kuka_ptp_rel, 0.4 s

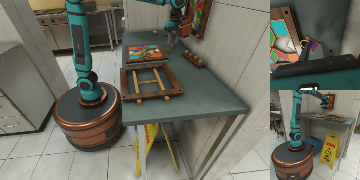R joints 8 5 97 0 77 76, 703 -96 925, 0 0 -100, 100 10 0, 39. Camera 396 -921 1232, 4 78 -63, 99 -10 -6

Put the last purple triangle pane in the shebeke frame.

PTP_REL {A1 2.15, A2 -3.17, A3 3.70, A4 0.17, A5 -0.51, A6 -18.42}
GRIP(29.0)
